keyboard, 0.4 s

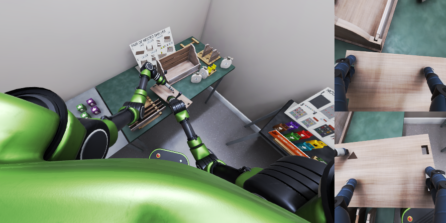R 74 765 435, 29 85 43, 76 6 -65, 126, tips 0 -72 145, 12 71 147, -12 73 146. L -10 774 607, 36 89 28, 71 -7 -70, 126, tips 0 72 146, 12 -71 147, -12 -73 146. Base. Camera 861, 0 91 42, 100 0 0

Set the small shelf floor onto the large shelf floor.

R> f42 w1 middle 0 -2 1 L> d1 f42 x1 middle 0 1 0
